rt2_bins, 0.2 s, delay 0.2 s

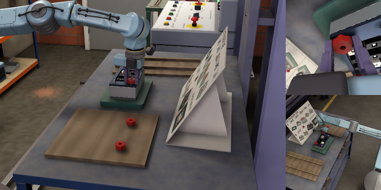R 786 38 96, 0 1 -100, -98 21 0, 29. Base. Camera 1025 -1158 615, -16 89 -43, 98 18 0

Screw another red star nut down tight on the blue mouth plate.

0 126 126 128 128 128 78 255 128 128 128
